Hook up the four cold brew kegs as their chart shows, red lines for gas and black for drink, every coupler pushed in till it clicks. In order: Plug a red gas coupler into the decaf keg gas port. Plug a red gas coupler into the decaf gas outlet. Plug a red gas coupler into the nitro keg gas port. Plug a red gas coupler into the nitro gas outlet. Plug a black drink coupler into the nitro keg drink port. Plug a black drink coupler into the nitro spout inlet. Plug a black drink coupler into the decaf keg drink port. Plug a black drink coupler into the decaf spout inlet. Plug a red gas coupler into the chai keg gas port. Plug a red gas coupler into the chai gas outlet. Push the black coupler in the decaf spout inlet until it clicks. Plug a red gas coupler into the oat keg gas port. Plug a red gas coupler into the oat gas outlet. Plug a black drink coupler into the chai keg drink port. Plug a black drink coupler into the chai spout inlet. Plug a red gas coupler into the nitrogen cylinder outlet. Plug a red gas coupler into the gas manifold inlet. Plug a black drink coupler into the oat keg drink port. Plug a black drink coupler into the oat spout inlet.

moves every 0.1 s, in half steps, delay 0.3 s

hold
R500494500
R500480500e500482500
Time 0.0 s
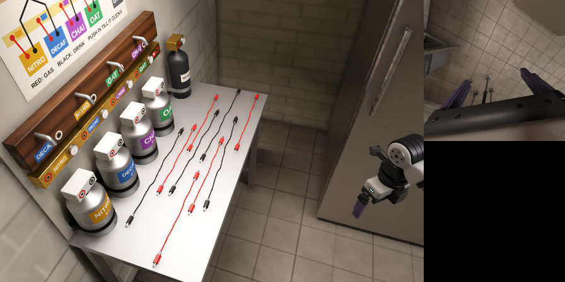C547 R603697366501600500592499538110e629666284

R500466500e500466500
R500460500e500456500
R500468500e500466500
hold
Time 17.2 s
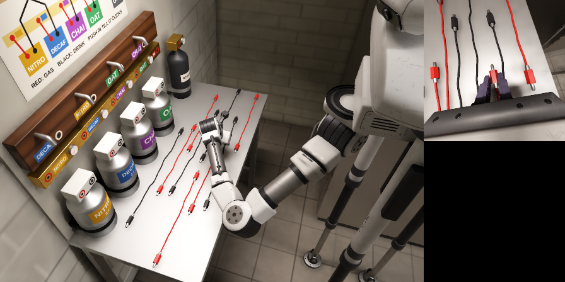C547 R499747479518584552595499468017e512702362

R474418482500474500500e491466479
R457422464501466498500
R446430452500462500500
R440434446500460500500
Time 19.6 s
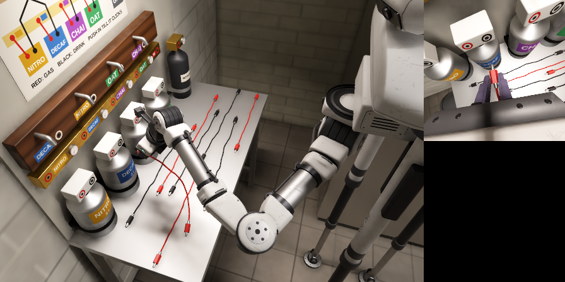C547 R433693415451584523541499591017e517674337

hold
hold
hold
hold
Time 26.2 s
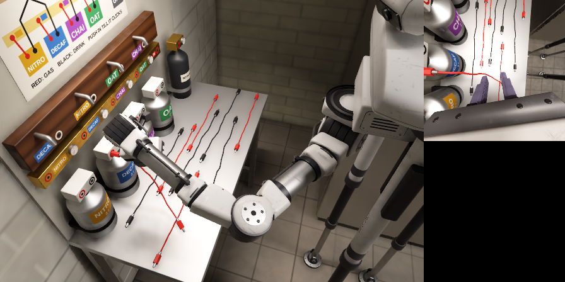C547 R451688403521592533598482489028e513657338

R527516490492540497500
R526518491492540497500e507394500
R523520492491540496500e508374503
R522518486491538499500e504406508
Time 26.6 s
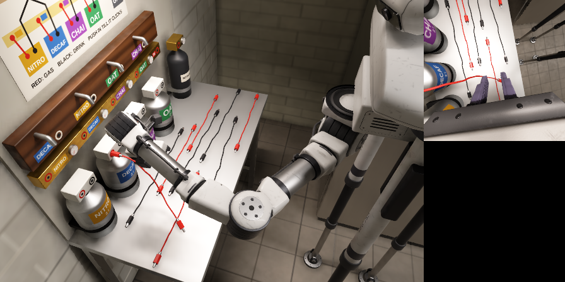C547 R458690400531592522590478463028e512658339

R520524492494540498500e494472513
R517528493493538500500e496470512
R517530493491538499500e494472515
R517528493492540501500
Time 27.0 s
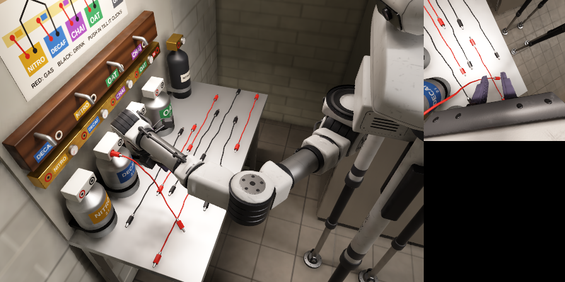C547 R462694399536593507577474441028e512640340

R513532495492540501500
R512534494492540501500
R513534495492540501500
R513532495493540503500e498500503
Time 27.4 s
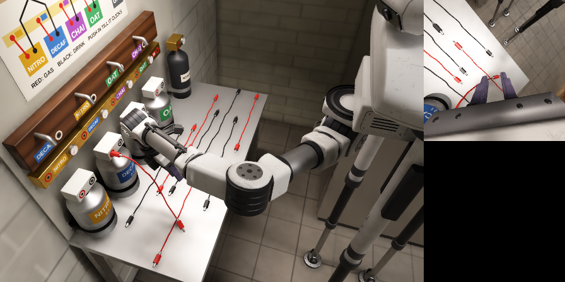C547 R466700397536593492558471424028e511637343

R513532495493540503500
R512532494493540503500
R513532495493540503500
R513532495493538503500
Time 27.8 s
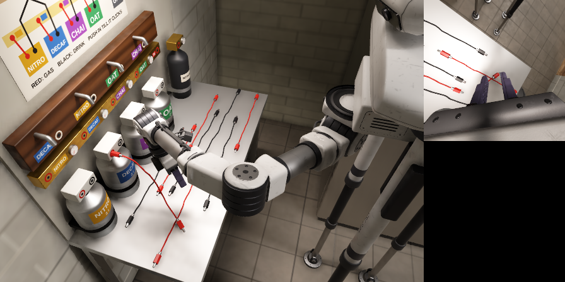C547 R468707396531593478536467413028e510638344

R513532495494538505500e501498498
R513532495494540505500
R513532495494540505500
R513532495495540504500
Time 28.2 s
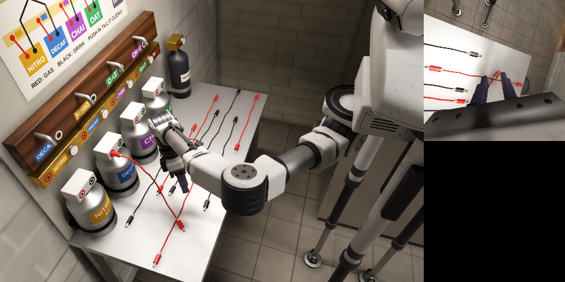C547 R471714395521592466512463408028e510639344

R513532495497540505500
R513530495497538505500
R512526496498532506500
R508518499499522504500e505494496
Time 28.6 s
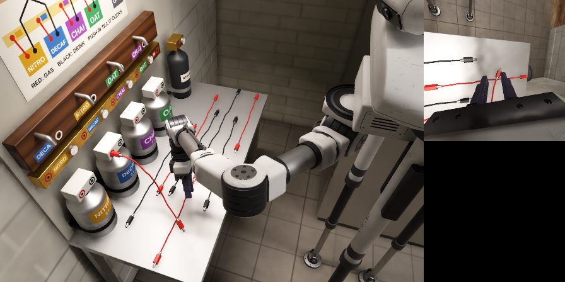C547 R473720394507591459487460409028e511640342

R504508498499510502500e502492501
hold
R500500500500500500500
hold
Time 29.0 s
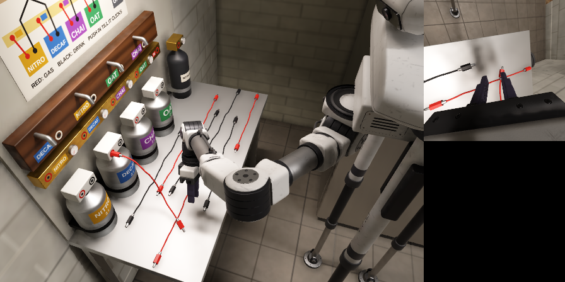C547 R476725393496590457471458414028e512639341

hold
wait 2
R484510488506496495500
R466518479512490489500
R451526468519486484500
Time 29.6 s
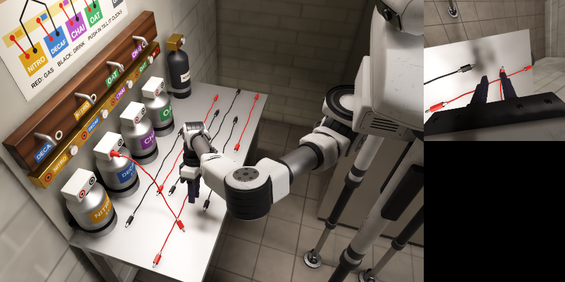C547 R476725393495590457471457414028e512639341

R450530467522484483500
R455528471520486485500
R465520477516490487500
R480510486
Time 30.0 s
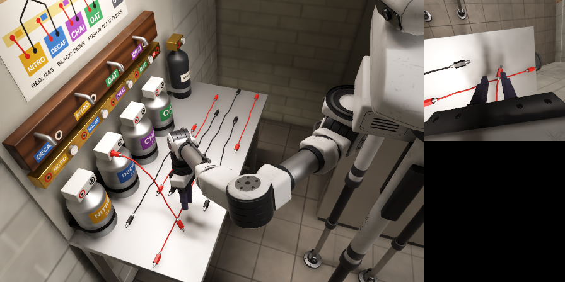C547 R468730388507594467475470408028e514645338

R492504494504498498500
hold
hold
hold
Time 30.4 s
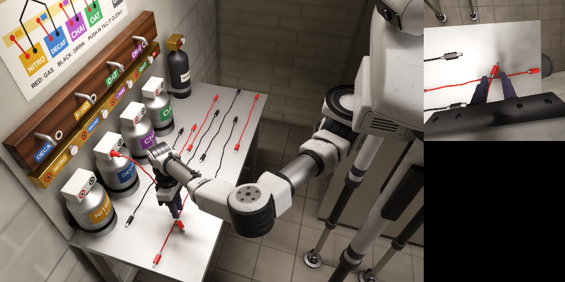C547 R463732385514596475478479405028e514650337

hold
hold
R501520496499500502509
R503538492499500502514
R505550489e502520497
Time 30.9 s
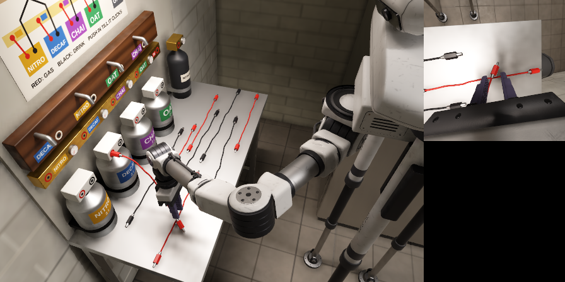C547 R463732385514596476478479405028e514650337

R502548490
R504542491
R505532493
R503518495
